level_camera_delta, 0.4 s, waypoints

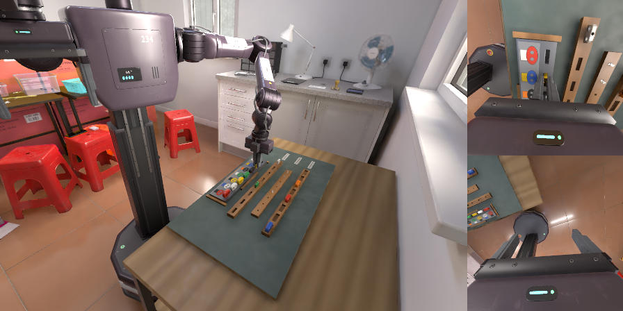R -306 115 354, 0 100 0, -75 0 -66, 110. L 118 491 775, 0 100 0, 83 0 -56, 6. Base. Camera 536, 2 50 86, 100 -3 0

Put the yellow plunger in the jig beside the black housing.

R500500500500500500500 L500500500499500500508 B500501500
